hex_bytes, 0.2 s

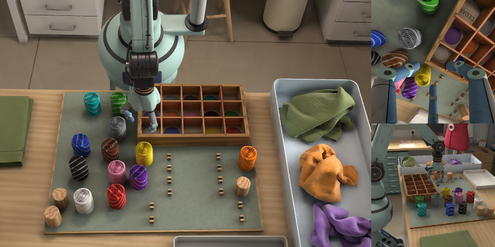R -69 1245 914, -1 100 1, 100 1 3, 61, tips 0 -39 146, 33 19 146, -33 19 147. Base. Camera 2206, 4 81 59, 100 -5 0

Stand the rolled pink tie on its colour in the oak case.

5FF6CA80A8008008008F7800800800800800800800800800800800800
